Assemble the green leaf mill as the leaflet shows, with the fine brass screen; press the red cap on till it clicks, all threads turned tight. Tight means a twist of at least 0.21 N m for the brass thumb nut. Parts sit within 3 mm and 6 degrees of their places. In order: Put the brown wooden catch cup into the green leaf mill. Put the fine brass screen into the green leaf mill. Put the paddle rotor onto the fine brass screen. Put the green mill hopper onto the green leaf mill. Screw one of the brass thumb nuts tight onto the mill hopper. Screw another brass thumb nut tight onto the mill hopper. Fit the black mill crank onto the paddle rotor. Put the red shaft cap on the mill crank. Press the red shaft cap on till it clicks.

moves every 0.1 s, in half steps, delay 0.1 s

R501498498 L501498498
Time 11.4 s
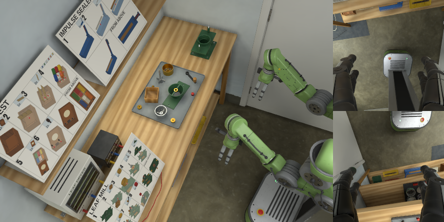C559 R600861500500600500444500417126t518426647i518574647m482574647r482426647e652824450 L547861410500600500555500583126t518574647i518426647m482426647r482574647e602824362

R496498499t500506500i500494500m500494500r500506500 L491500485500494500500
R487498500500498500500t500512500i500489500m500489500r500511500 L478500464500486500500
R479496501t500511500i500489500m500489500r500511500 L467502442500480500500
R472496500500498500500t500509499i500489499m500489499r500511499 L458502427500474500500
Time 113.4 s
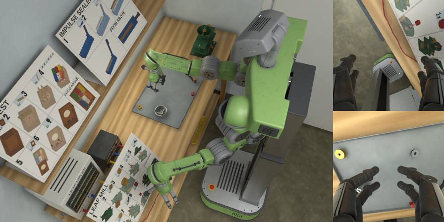C559 R450872517502600501550499587037t519474647i518526647m482527647r482473647e525813500 L465858358500600500444500583126t518574647i518426647m482426647r482574647e530823390

R423514421498450504500
R434510432498456504500
R452506451498468504500
R471502469498480504500
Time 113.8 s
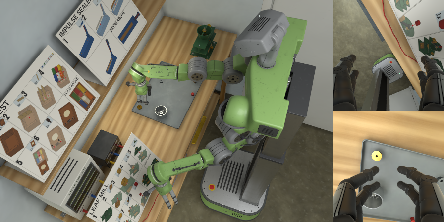C559 R433876499502600500514499599037t519474647i518526647m482527647r482473647e509807494 L465858357500600500444500583126t518574647i518426647m482426647r482574647e530823390

R487500487500490503500
hold
R502498503
hold
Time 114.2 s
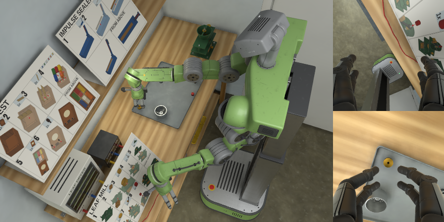C559 R429877495501600500504500600037t519474647i518526647m482527647r482473647e505804492 L465858357500600500444500583126t518574647i518426647m482426647r482574647e530823390

hold
hold
R502498503
R504498505
R504498505
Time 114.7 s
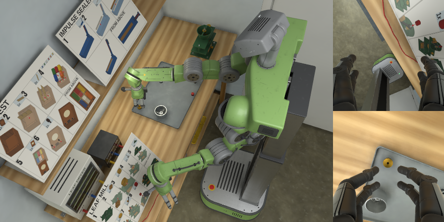C559 R429877495500600500505500600037t519474647i518526647m482527647r482473647e505804492 L465858357500600500444500583126t518574647i518426647m482426647r482574647e530823390

hold
hold
hold
R504516499
R505536496
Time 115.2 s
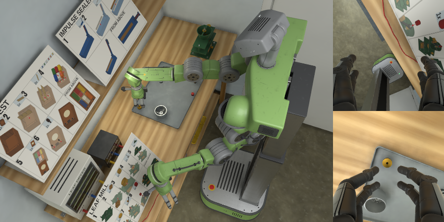C559 R429877496500600500505500600037t519474647i518526647m482527647r482473647e505804492 L465858357500600500444500583126t518574647i518426647m482426647r482574647e530823390

R505546496
R504544499
R503540500
R503532500
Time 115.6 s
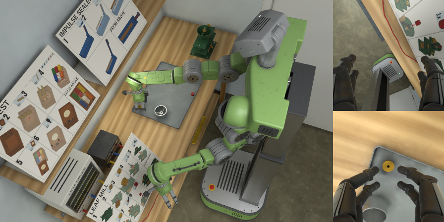C559 R429886495501600500505500600037t519474647i518526647m482527647r482473647e505808492 L465858357500600500444500583126t518574647i518426647m482426647r482574647e530823390

R503518500
hold
hold
hold
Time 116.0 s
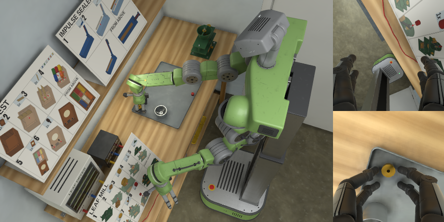C559 R429890495500600500505500600036t519474647i518526647m482527647r482473647e504809492 L465858357500600500444500583126t518574647i518426647m482426647r482574647e530823390

hold
Rt500505500i500495500m500495500r500505500
hold
Rt500505500i500495500m500495500r500505500
Rt500505500i500495500m500495500r500505500
Rt500505500i500495500m500495500r500505500
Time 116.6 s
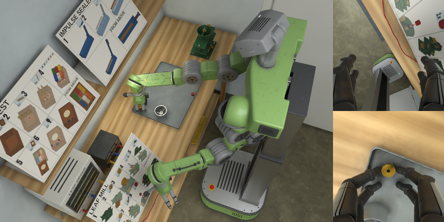C559 R429890495500600500505500600027t519479647i518522647m482523647r482478647e504809492 L465858357500600500444500583126t518574647i518426647m482426647r482574647e530823390

Rt500505500i500495500m500495500r500505500
Rt500499500i500500499m500495500r500505500
R504500502m500495500r500505500
Rt500499499i500500499m500495500r500505500
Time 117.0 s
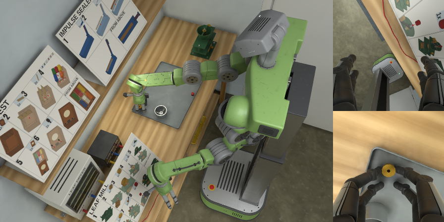C559 R429890495500600500505500600023t519481647i518520647m482517647r482483647e504809492 L465858357500600500444500583126t518574647i518426647m482426647r482574647e530823390

Rm500495500r500505500
Ri500501500m500495500r500505500
Rm500495500r500505500
Rm500495500r500505500
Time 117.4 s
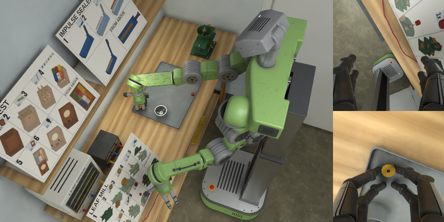C559 R429890495500600500505500600025t519480646i518521646m482512647r482489647e504809492 L465858357500600500444500583126t518574647i518426647m482426647r482574647e530823390

Rm500495500r500505500
Rt500501500i500499500m500498499r500501499
Rt500506499i500492498m500493497r500507497
Rt500510497i500486496m500487494r500513494
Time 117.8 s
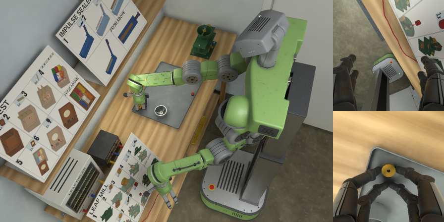C559 R429890495500600500505500600025t519480646i518521646m482507647r482493646e504809492 L465858357500600500444500583126t518574647i518426647m482426647r482574647e530823390

Rt500512496i500483494m500484492r500516492
hold
Rt500511496
Rr500515493
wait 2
R504480502
